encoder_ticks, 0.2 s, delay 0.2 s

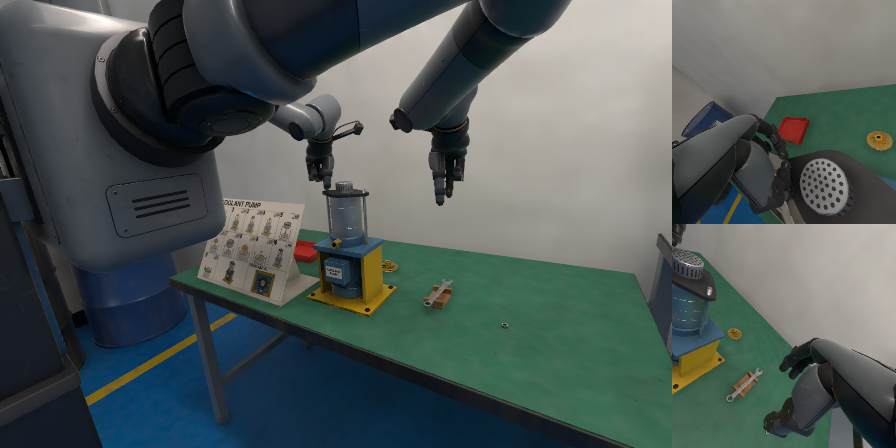R joints 83 97 -92 129 67 -42 48, 554 -258 319, 0 0 -100, 97 26 0, 62, tips 17 8 123, 27 86 125, 6 86 125, -13 41 66. L joints 108 45 -105 111 80 -89 141, 567 77 315, 1 0 -100, -57 -82 0, 3, tips 16 -33 107, 25 -58 109, 6 -45 65, -13 -42 57. Torso joints 683. Base. Camera -95 -498 456, 74 61 -27, 62 -78 -8
2993,3151,999,3516,2808,1569,2598,62,17,8,123,27,86,125,6,86,125,-13,41,66,3280,2561,855,3312,2962,1033,3648,3,16,-33,107,25,-58,109,6,-45,65,-13,-42,57,683,0,0,2048

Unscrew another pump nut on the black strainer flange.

2993,3151,999,3516,2808,1570,2598,62,17,7,123,27,86,125,6,86,125,-13,40,66,3263,2761,786,3459,2684,1394,3172,5,17,-31,107,25,-61,109,6,-45,71,-13,-40,63,683,0,0,2048
